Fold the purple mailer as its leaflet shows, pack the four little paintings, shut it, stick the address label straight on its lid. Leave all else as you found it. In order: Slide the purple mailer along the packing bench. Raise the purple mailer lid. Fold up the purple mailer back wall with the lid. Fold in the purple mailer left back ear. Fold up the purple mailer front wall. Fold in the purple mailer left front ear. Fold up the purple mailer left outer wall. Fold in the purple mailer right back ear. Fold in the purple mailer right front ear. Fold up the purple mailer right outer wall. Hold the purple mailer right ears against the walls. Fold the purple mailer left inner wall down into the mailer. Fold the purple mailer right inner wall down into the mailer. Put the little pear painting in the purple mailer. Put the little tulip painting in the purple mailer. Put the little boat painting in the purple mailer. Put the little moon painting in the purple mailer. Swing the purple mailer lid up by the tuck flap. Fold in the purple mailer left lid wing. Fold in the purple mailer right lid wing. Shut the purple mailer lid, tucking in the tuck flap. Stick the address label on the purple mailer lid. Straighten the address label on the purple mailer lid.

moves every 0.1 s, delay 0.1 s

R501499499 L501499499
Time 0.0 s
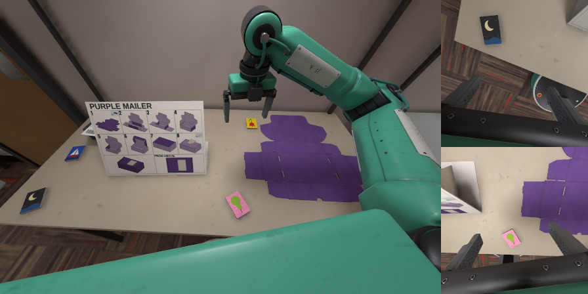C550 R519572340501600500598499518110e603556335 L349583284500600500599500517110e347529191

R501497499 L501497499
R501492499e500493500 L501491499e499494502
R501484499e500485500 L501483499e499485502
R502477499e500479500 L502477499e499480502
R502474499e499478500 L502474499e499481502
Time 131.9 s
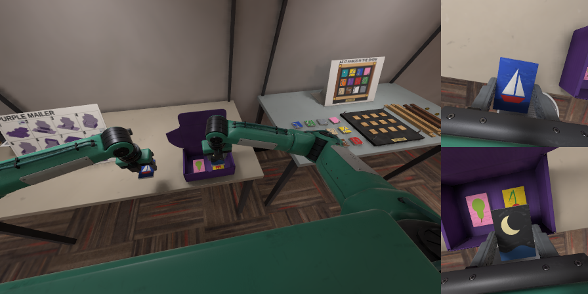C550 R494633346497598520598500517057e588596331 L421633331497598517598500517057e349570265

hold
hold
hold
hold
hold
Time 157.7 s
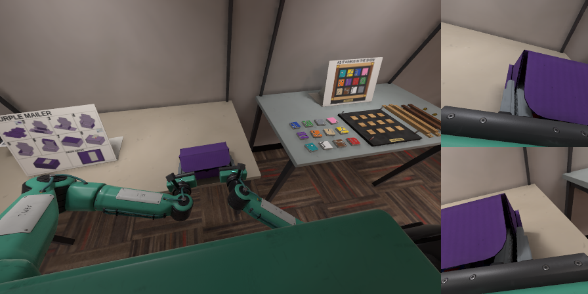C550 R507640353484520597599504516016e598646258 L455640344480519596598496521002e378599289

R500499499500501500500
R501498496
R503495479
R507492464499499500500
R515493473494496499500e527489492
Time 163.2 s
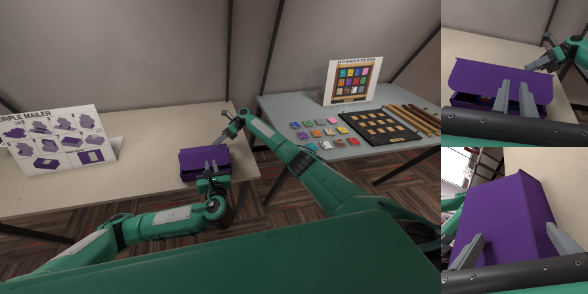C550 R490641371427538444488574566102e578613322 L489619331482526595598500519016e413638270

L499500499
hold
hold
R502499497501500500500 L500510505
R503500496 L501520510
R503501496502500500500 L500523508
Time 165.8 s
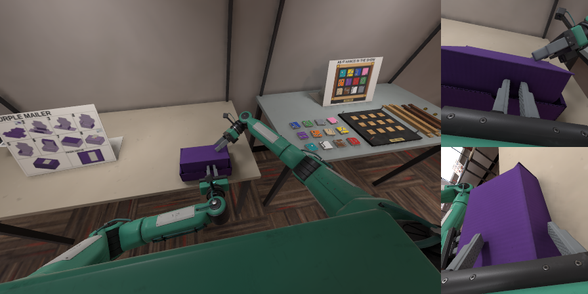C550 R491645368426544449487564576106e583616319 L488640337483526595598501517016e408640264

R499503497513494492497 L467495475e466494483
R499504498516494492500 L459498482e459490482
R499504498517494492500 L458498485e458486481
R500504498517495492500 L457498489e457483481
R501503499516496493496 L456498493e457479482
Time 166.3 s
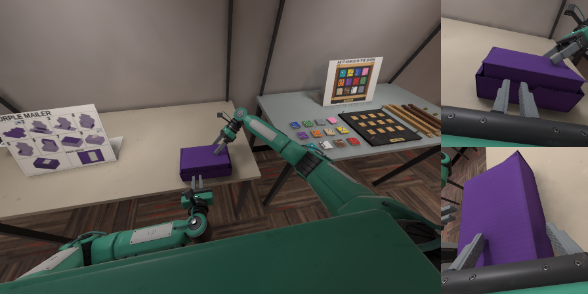C550 R490646368438564455485547587101e585612322 L472638324483526595599500517016e391636254

R501503499514497494500 L456500495e457476482
R500503499511498495500 L459500495e461475482
R500503499508499497500 L474499497e476483488
R501503499506499499500 Le492494496
hold
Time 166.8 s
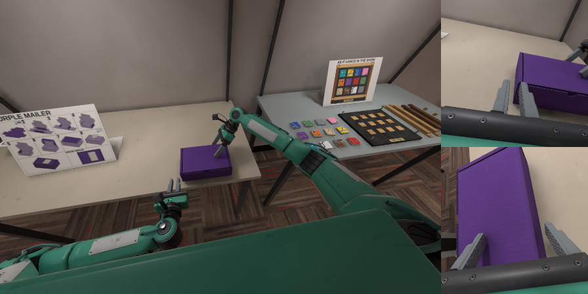C550 R490647368447578469484527595097e589610322 L452638322483526595599500517016e372625245

R501501499501500500503
hold
R501501498501500500496
hold
hold
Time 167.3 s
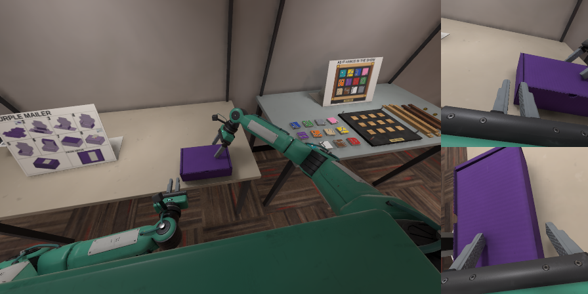C550 R490648368447579470484525595097e589610322 L451638322483526595598500517016e371625245

hold
hold
R510485507 L486494507499501507519
R519470513500501499500 L471489515497503515500
R520469512500506497500 L466487518496504518500e472466507
R518479506499512494500 L466487517495504518500
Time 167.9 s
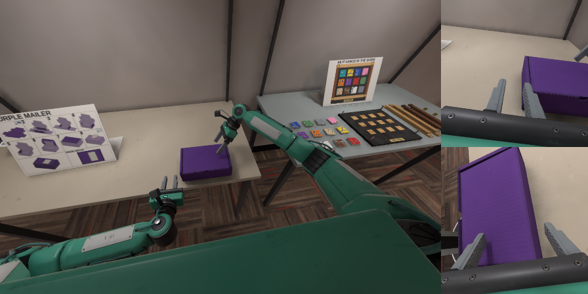C550 R494642371447579471485525596096e591607323 L445636325482526595598511515035e367620245

R517484502498515493500 L466486517495504518500
R517486502498516493500 L466486518496504518500
R517487502498516493500 L466487518496504518500
R516487502498516492500 L466487518496504518500
R516488501498516492500 L466486518496503518500e483468499
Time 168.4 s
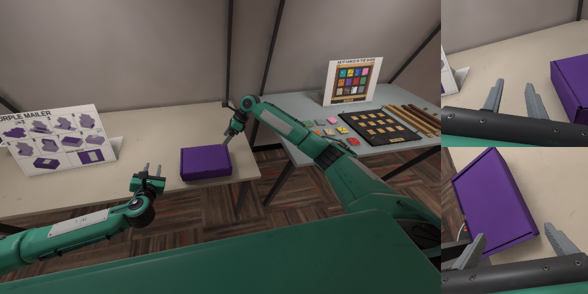C550 R504633374451585482514528595096e600602323 L427629335480528594589544506035e354602245

R515490499498516492500 L467486518496503518500
R516493497498516492500e511491499 L467487518496504519500
R514495495498515493500e510492499 L466487517496504518500
R514496495498516493500 L466486517496504518500
R513497494498516492500 L466486518496504518500
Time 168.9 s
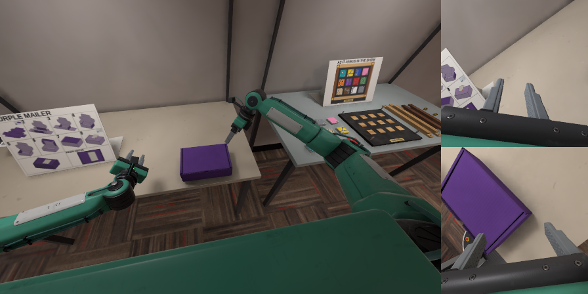C550 R512629374460591492545527585096e606597322 L408622345477528593569572495035e346586242

R514497494498516492500 L467486518496504518500
R514497494498516492500 L466487518496503518500
R514497494498516492500 L466487518496503518500
R514496494498515492500 L467486518496504518500
R514496494498516493500 L467486517496504518500
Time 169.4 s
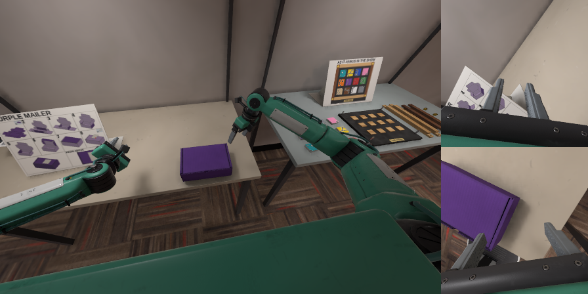C550 R519627371473596499572521566096e610595321 L389615355474527593541590485035e342576239

R514496494498516493500 L466486517496504518500
R514497494498516492500 L467486518496504518500e498487501
R513496494498516492500 L469487517496503517500
R513497494498516492500 L481491510497502511500
R514497494498515492500
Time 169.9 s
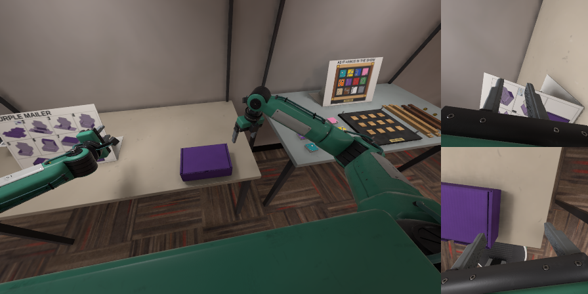C550 R526626368487599502591511540096e612593321 L371608365471526592508597476035e341569237

R514496494498515493500e502489504
R513496494498515493500e504483505
R509497496498510495500e502488504 L501498499
hold
R501500499500500500500
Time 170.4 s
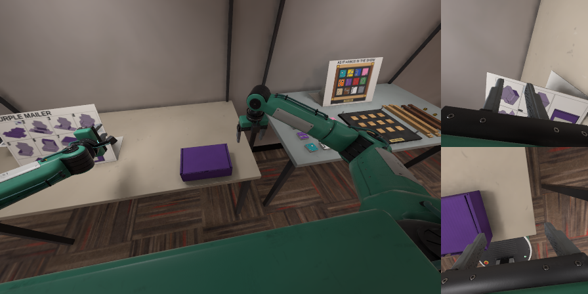C550 R532625366500600500599500515096e613588322 L369608366471526592504597474035e340569237

hold
hold
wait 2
L502499499
hold
hold
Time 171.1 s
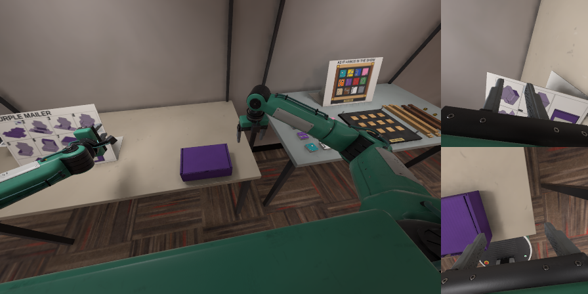C550 R533625366500600500599500515096e613588322 L370608366471526592504597474035e341569237

hold
B500502500
B500506500
B500513500
B501521500
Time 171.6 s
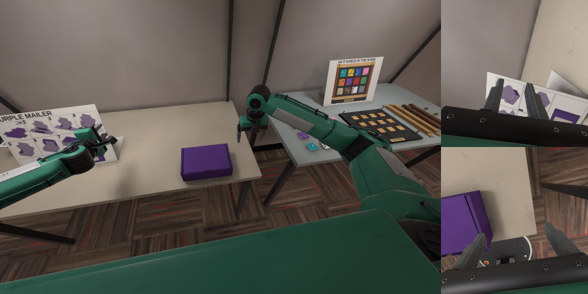C550 R532625366500600500599500515096e613588322 L369607366471526592504597474035e340569237

B501528500
B501534500
B501541500
B501547500
B502552500
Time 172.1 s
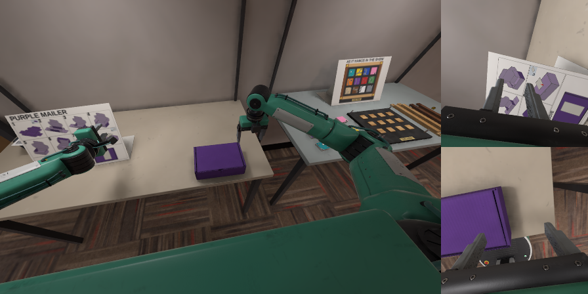C550 R532625366500600500599500515096e615588323 L370607366471526592504597474035e342569237

B502557501
B502561501
B502565500
B502568500
B502570501
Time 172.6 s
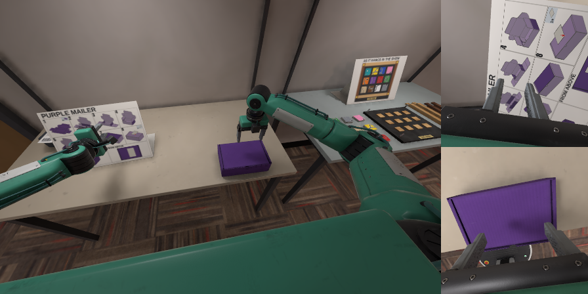C550 R532625366500600500599500515096e617588323 L370608366471526592504597474035e344569238

B502572501
B502573500
B502573500
B502572500
B502572500
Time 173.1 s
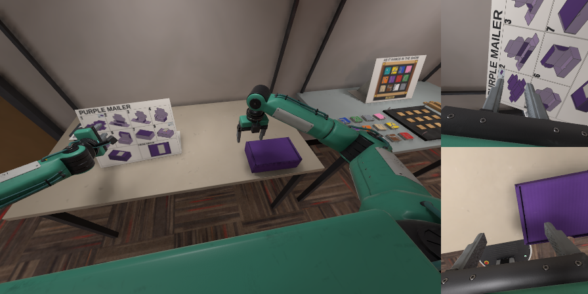C550 R533625366500600500599500515096e618588323 L370608366471526592505597474035e345569238

B502570500
B502566501
B502563501
L502498499 B502559500
B501554500
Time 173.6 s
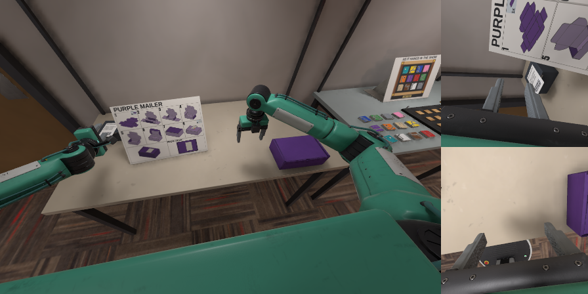C550 R533625366500600500599500515096e617588323 L370608366471526592505597474035e344569238

B501549500
B501543500
B501537500
B501531501
B501524500
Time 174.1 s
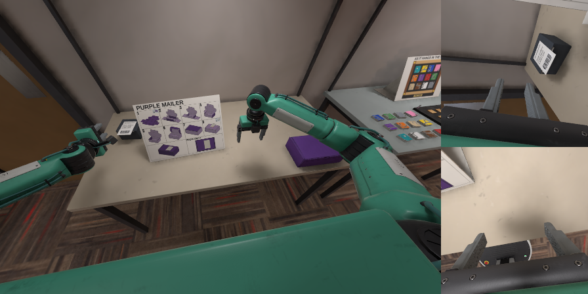C550 R533625366500600500599500515096e616588322 L370608366471526592505597474035e343569238

B501517500
B500510500
hold
hold
hold
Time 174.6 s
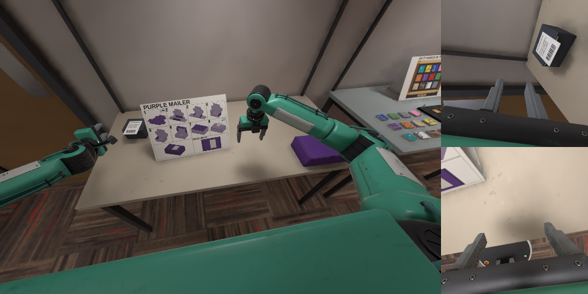C550 R533625366500600500599500515096e614588322 L370608366471526592504597474035e341569237

hold
hold
hold
hold
hold
L502518509500502500500
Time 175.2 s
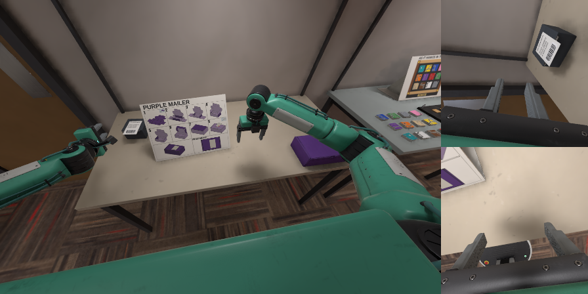C550 R532625366500600500599500515096e613588322 L370608366471526592504597474035e341569237

L503537519500504500500
L504546523500504500500
L504545522501504500500
L505545521501505500500e513524524
L504543522500505500500
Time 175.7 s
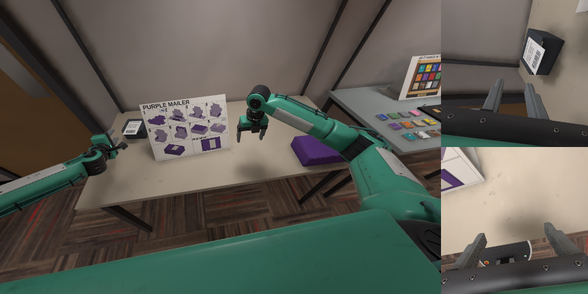C550 R532625366500600500599500515096e613588322 L371626375477526594503597474035e344578245

L500536529
L496528536500501500500
L495517534
L496509527
L497503519
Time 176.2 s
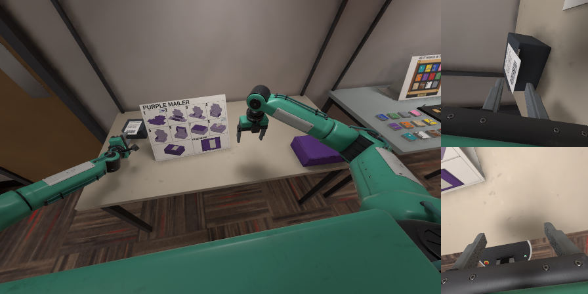C550 R533625366500600500599500515096e613588322 L370644391481526595502597474035e353590259

L498501513
L499500506
hold
hold
L500498499500500500465
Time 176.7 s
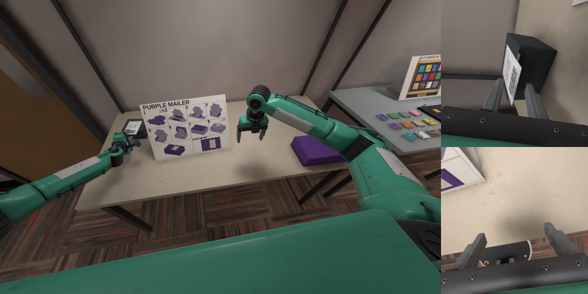C550 R533625366500600500599500515096e613588322 L369646398481526595502597474035e356592264

hold
hold
L500499499
hold
hold
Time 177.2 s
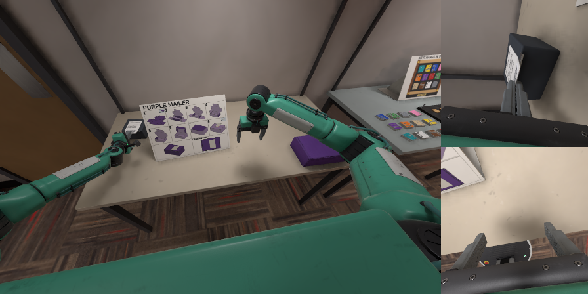C550 R532625366500600500599500515096e613588322 L368644398481524595501597475000e356592264

hold
hold
L500499498
L500493496
L501483494e493484500
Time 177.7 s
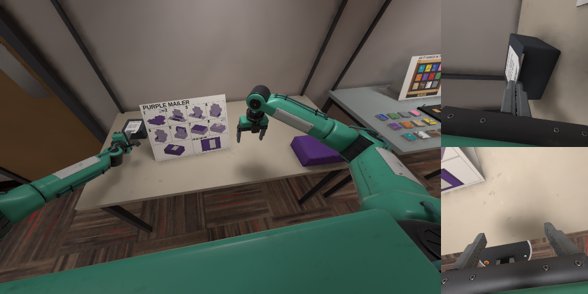C550 R532625366500600500599500515096e613588322 L369644398481525595501597475000e356592264

L502473491
L502461487
L505457481
L509466470499499500500
L514480459499498500500
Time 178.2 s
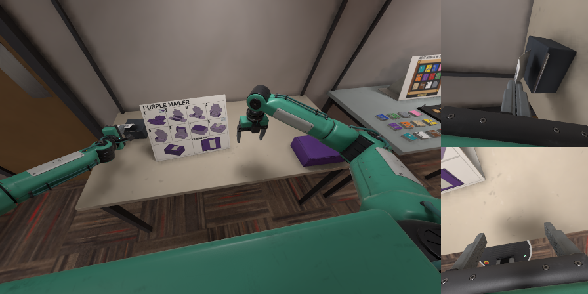C550 R533625366500600500599500515096e614588322 L370627391481526595502597474000e349581259

L517487455499497500500e488489475
L518489455499497500500e490489478
L520491456499498500500
L523494456499498500500
L525495457499497500500
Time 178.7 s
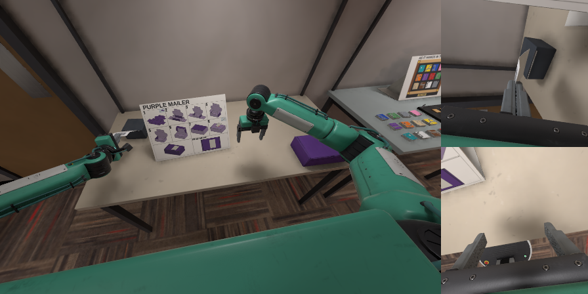C550 R532625366500600500599500515096e613588322 L380621367477528593503596472000e343575245

L527496458499497500500
L527497459499497500500
L528498459499497500500e500502497
L528498459499497501500
L526498461500497501500
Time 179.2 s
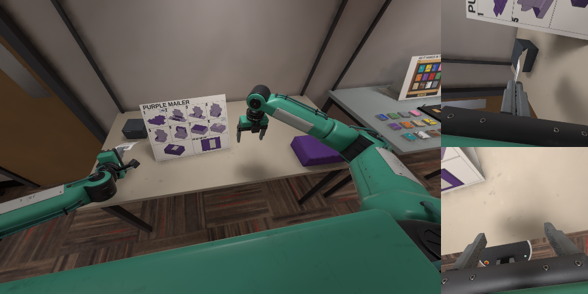C550 R532625366500600500599500515096e613588322 L394620345472530591505595470000e342575239

L517499475500498500500
hold
hold
hold
hold
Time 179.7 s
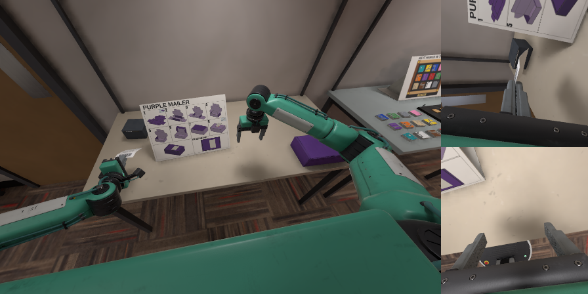C550 R532625366500600500599500515096e613588322 L400620337470531590505595470000e342577238

hold
B500498500
B500493500
B499485500
B498477499
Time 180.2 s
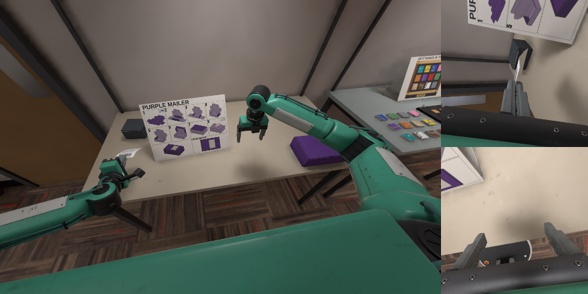C550 R533625366500600500599500515096e614588322 L400620337470531590506595470000e342577238

L504498499 B498469499
B498461499
B498454499
B497449499
B497444499
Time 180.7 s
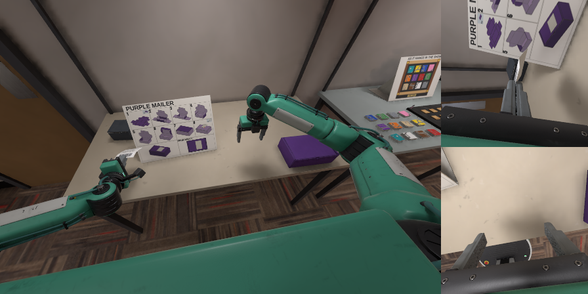C550 R533625366500600500599500515096e611588322 L400620337470530590505595470000e340577238

B497439498
B496434498
B496431498
B496429498
B496429498
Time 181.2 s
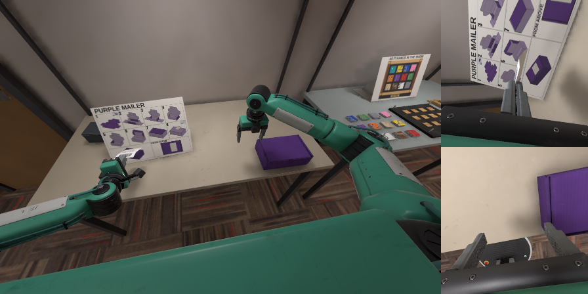C550 R533625366500600500599500515096e610588322 L400620337470530590505595470000e338577238

B496429498
B496429498
B496431498
B496434499
B497437499
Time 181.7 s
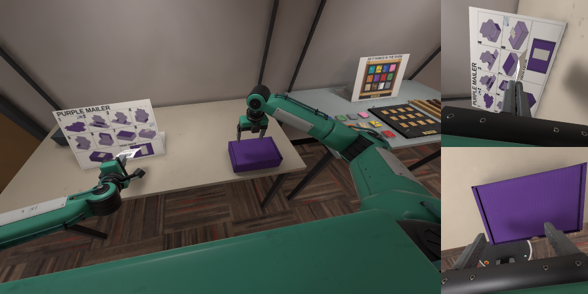C550 R532625366500600500599500515096e609588322 L399620337469530590505595470000e338577238

B497441498
B497447498
B497453499
B498459499
B498466499
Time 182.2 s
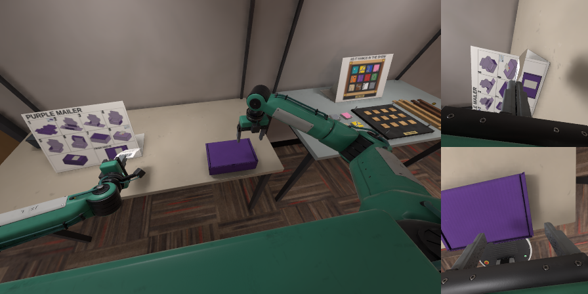C550 R532625366500600500599500515096e610588322 L399620337469530590505595470000e339577238

B498474499
B499482500
B500490500
hold
hold
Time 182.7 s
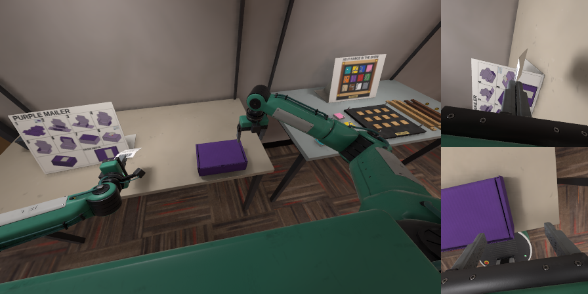C550 R532625366500600500599500515096e612588322 L399620337469530590505595470000e341577238

hold
hold
hold
R497505512500499500460 L521499504
R491510524500499500460 L541499508
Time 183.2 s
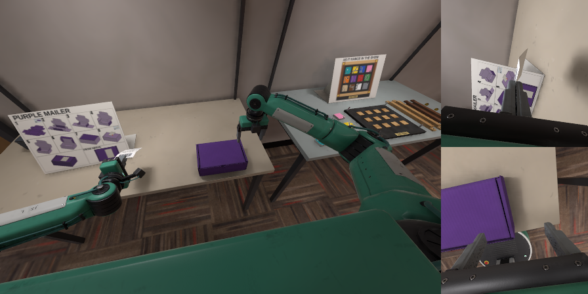C550 R532625367500600500599500515096e613588322 L400620337469530590505595470000e342577239

R489513530500499500460 L551500511
R491511528500499500462 L550499510e527527550
R495505516 L550499509
L550498509
R500499499 L551499508
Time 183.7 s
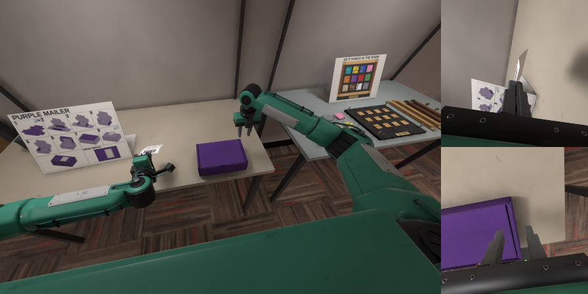C550 R528630378500600499599500517035e605589327 L427620343469531590505595470000e354591262

L550499509e540520542
L549499510e541516539
L548499510e543515535
L549499509500501500500e544515531
L549499509e546513529
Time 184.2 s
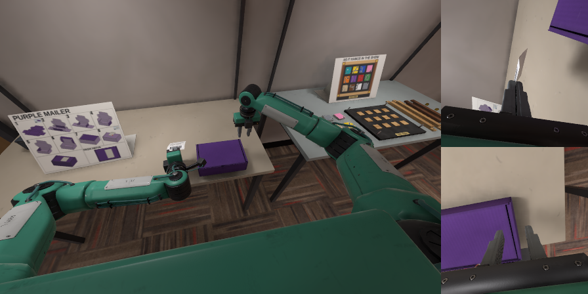C550 R527631379500600500599500517035e604589327 L453620349469530590505595470000e376603283

L549499509e547511527
L549499509e548509524
L549499509e548508520
L548499509e548506518
L548499508e547504515
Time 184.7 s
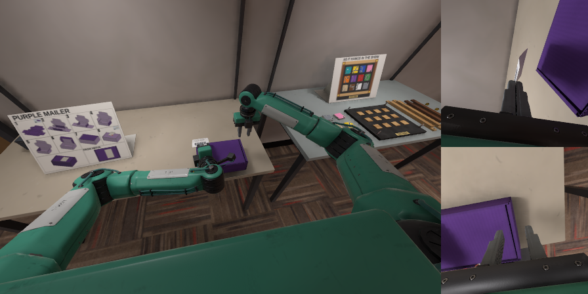C550 R527630379500600500599500517035e604589327 L480620355470530590505595470000e402608297

L548499509e548502513
L548499509e548501511
L545501507e544501508
L528508500
L510518491
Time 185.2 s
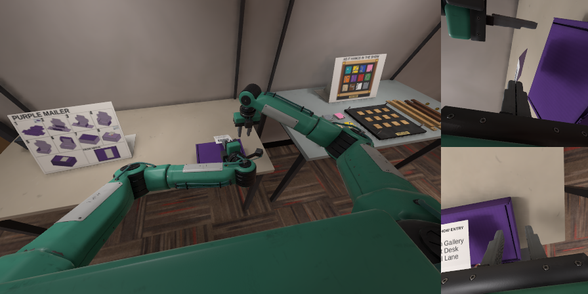C550 R527630379500600500599500517035e604589327 L504620360470530590505595470000e427609304

L500527488
L499530488
R500499499 L501526490
L502520491
L501513493
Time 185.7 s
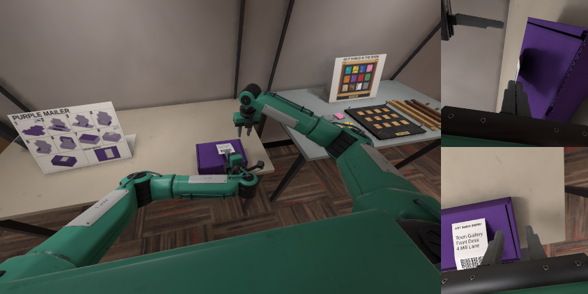C550 R527630379500600500599500517035e604589327 L506634355470530590505595470000e430616300

L499508495
L499504496
L499501498
hold
hold
hold
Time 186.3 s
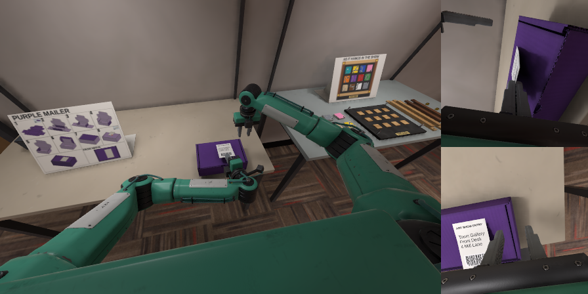C550 R527630379500600500599500517035e604589327 L506638353470530590505595470000e430618298

hold
R498499498 L497499499
hold
hold
hold
R482503496 L501498500
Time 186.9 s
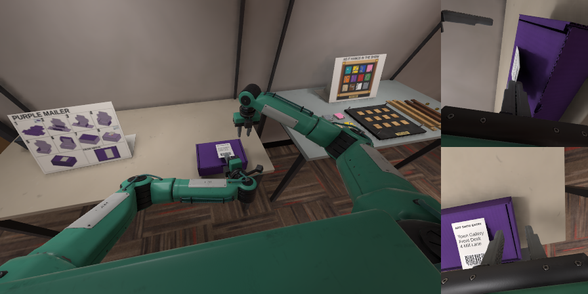C550 R527630378500600500599500517035e604589327 L506638353470530590505595470000e430618298

R464508493 L502499502
R456510492
R457511492 L499499500
R462517492e471508506
R470524494
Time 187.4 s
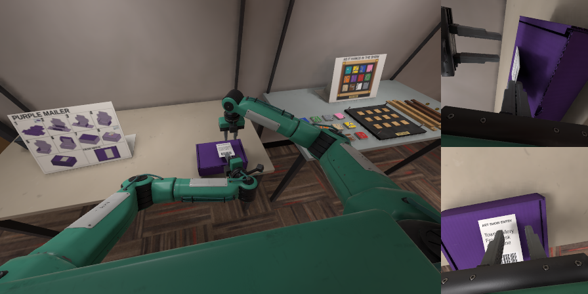C550 R509636375500600500599500517035e591593330 L507638354470530590505595470000e431618298

R483523496
R494518498
R499511499
R500507499
hold
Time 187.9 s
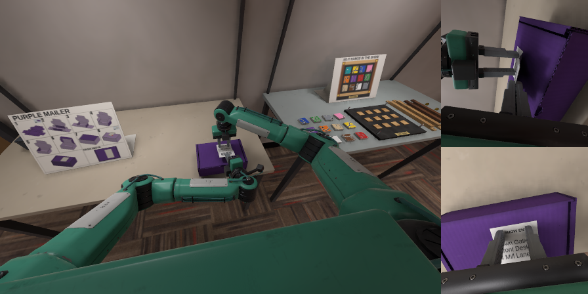C550 R502646374500600500599500517035e585598330 L507638354470530590505595470000e431618298

hold
hold
R500504499
R500505499 L499499499500500500514
hold
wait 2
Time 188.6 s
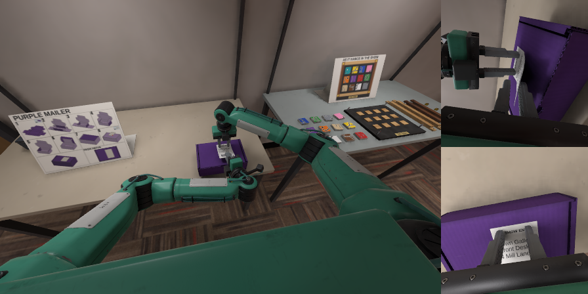C550 R502646374500600500599500517035e585598331 L507638354470531590505595470014e431618299

L500499497
L504494484e504500501
R500504499 L507489470e507504498
R500498498 L501486461e502517486
R500492495 L489485459e493529472
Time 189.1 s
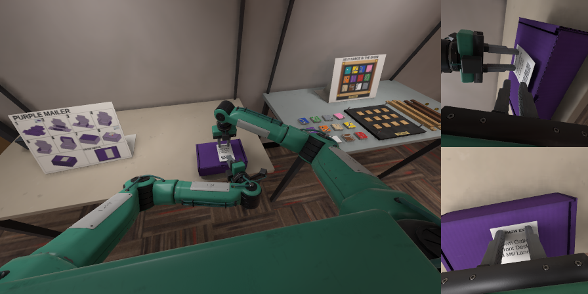C550 R502646374500600500599500517035e585598331 L509635346471531591505595469014e432619298

R501493490 L472486467e478532465
R501498486 L459488478501499500540e467529461
R501506489 L453490486501499500540e461526458
R500509495 L451491490500500500540e461523455
R500507498 L451491492500500500540e463521452
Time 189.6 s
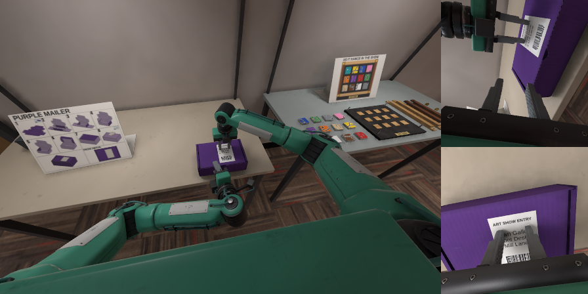C550 R503646370500600500599500517035e587599329 L491629332471531590506595469048e420634280

R500504498 L451491492501499500525e466518449
R500498497 L451491492e467513449
R500492495 L454491493e465504462
R501493490 L471494495501500501500e476498482
R502499487 L490497497
